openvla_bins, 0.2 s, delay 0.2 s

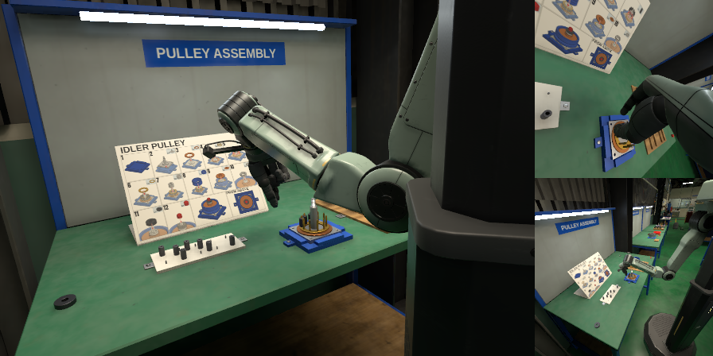R 18 50 815, 32 92 23, 16 -29 94, 12, tips 19 34 149, 21 78 150, 8 52 89, -13 49 80. Base. Camera 352, -7 -97 -23

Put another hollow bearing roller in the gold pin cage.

98 144 125 128 128 128 25 128 128 128 128 128 128 128 128 128 128 128 128 128 128 128
